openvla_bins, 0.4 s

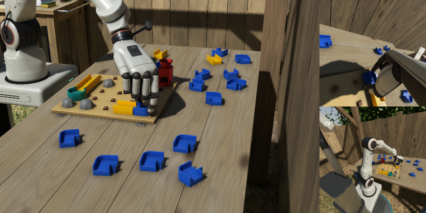R -47 -8 1226, 1 91 41, 52 34 -78, 31, tips 21 31 176, 22 102 178, 9 64 89, -14 61 80, -31 59 73. Base. Camera 545, -1 -91 -42

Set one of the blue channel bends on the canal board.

128 117 121 128 128 128 70 128 125 128 128 132 128 128 128 128 128 128 128 128 128 128 128 128 128
